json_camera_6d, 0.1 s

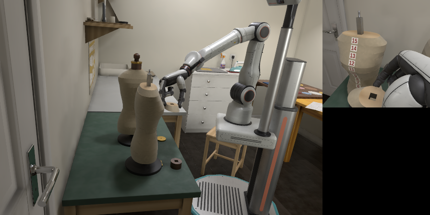R 47 -20 1126, -3 96 -28, -96 -11 -27, 34, tips 23 27 177, 23 101 178, 9 64 89, -15 61 80, -32 60 72. Base. Camera 608, 8 -94 -32
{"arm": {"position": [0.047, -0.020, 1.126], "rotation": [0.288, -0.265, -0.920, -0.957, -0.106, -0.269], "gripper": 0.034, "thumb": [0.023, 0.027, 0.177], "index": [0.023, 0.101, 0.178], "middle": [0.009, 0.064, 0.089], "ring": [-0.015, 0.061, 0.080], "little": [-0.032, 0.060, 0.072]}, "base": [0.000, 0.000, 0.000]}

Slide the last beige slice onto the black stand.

{"arm": {"position": [0.050, -0.066, 1.102], "rotation": [0.294, -0.270, -0.917, -0.956, -0.101, -0.277], "gripper": 0.019, "thumb": [0.026, 0.068, 0.165], "index": [0.027, 0.061, 0.165], "middle": [0.009, 0.064, 0.089], "ring": [-0.015, 0.061, 0.080], "little": [-0.031, 0.060, 0.072]}, "base": [0.000, 0.000, 0.000]}
